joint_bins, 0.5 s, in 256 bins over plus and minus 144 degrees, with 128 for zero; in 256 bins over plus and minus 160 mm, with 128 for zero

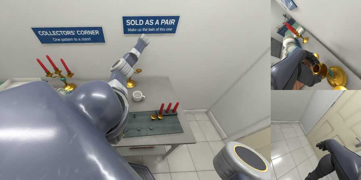R joints -26 72 86 123 -39 -103 -86, 398 -338 192, 0 0 -100, 100 0 0, 96, tips 15 -12 123, 21 106 124, 4 106 125, -13 107 122, -28 104 102. L joints 50 84 -52 21 15 -103 97, 445 690 213, 0 0 -100, 73 -68 0, 32, tips 14 -23 124, 24 -70 125, 7 -70 125, -10 -40 66, -22 -39 59. Torso joints 622. Base. Head 55 46. Camera 80 68 664, 39 57 -72, 82 -57 0

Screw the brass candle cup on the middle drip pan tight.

128 128 128 128 128 128 128 255 128 128 128 128 128 128 128 128 128 128 128 128 128 128 128 128 128 128 128 128 128 128 24 129 120 127 127 134 127 128 134 127 128 128 127 128 128 127 128 128 128 128 128 128
